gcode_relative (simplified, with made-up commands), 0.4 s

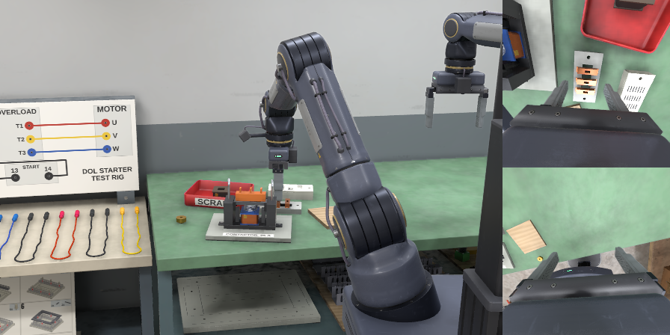R 450 -76 238, 0 0 -100, 0 -100 0, 110. L 497 339 51, 0 0 -100, 100 -10 0, 70. Base. Camera -1059 454 577, 96 -3 -29, -3 -100 0

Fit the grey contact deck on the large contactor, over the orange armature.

T2 G91 G1 X0.4 Y0.7 Z-27.9
